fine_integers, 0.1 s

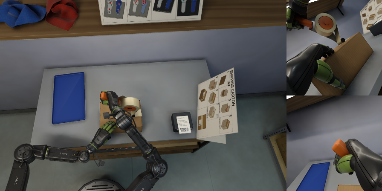R 625 -163 315, 38 78 -50, 91 -22 36, 0, tips 15 60 105, 20 37 72, 5 40 65, -9 34 62, -16 25 73. L 491 -205 85, 55 -45 -71, -54 46 -71, 96, tips 15 9 124, 21 -104 125, 4 -103 125, -12 -103 122, -28 -100 105. Base. Camera 168 -369 1237, 44 -3 -90, -6 -100 1
62468,-16349,31525,-17644,-17073,-13414,0,1493,6043,10474,2037,3735,7210,513,3997,6517,-916,3400,6229,-1615,2534,7263,49129,-20530,8450,-11076,23864,-9864,9600,1538,859,12416,2090,-10354,12483,424,-10347,12516,-1242,-10327,12178,-2756,-10022,10452,0,0,0

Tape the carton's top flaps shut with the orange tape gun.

62424,-16173,31569,-17549,-16843,-13540,0,1945,7906,9110,1957,3585,6985,438,4116,5821,-959,3550,5546,-1518,2537,7308,49212,-20372,7349,-11131,23826,-9922,8568,1546,772,12414,2083,-10239,12506,427,-10266,12544,-1252,-10294,12169,-2779,-10136,10421,-1,-5,2
